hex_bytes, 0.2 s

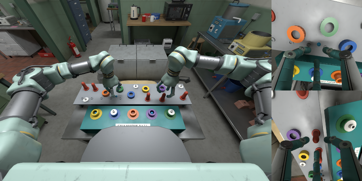R 190 454 365, -1 100 -1, -65 -1 -76, 47, tips 0 -32 146, 27 16 147, -27 15 147. L -150 483 385, -1 100 -1, 77 1 64, 38, tips 0 27 146, 23 -13 146, -24 -14 146. Base. Head 0 50. Camera 620, 0 77 64, 100 0 0

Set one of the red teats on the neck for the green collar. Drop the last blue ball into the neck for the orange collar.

7FE7F87F98188077E8AC080080080080080080080080080081283485F7E67FF89CBB6800800800800800800800800800800800800800800
